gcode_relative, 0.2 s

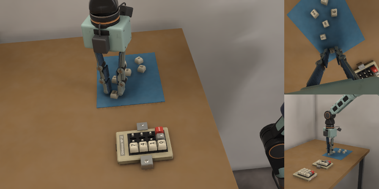R 638 2 34, 0 0 -100, -94 33 0, 23. Base. Camera 592 695 590, -3 -76 -65, -100 7 -4

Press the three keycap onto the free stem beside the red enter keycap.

G91 G1 X-0.3 Y0.3 Z-3.6 A0.1 B0.1 C-0.5 S12.2
